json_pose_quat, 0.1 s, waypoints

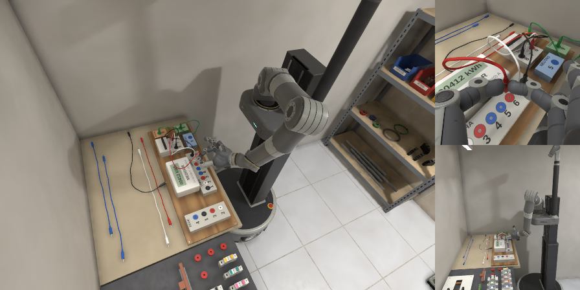R 391 25 997, 60 -67 -44, -76 -64 -5, 4, tips 0 -17 159, 30 95 177, 0 10 161, -30 95 176. Base. Camera 702 679 1952, -34 -55 -76, -91 40 11
{"arm": {"position": [0.391, 0.025, 0.997], "rotation": [0.204, 0.763, -0.370, 0.489], "gripper": 0.004, "thumb": [0.000, -0.017, 0.159], "index": [0.030, 0.095, 0.177], "middle": [0.000, 0.010, 0.161], "ring": [-0.030, 0.095, 0.176]}, "base": [0.000, 0.000, 0.000]}

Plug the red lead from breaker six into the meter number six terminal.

{"arm": {"position": [0.396, 0.010, 0.966], "rotation": [0.201, 0.763, -0.373, 0.488], "gripper": 0.000, "thumb": [0.000, 0.001, 0.147], "middle": [0.000, -0.018, 0.140], "ring": [-0.030, 0.096, 0.176]}, "base": [0.000, 0.000, 0.001]}
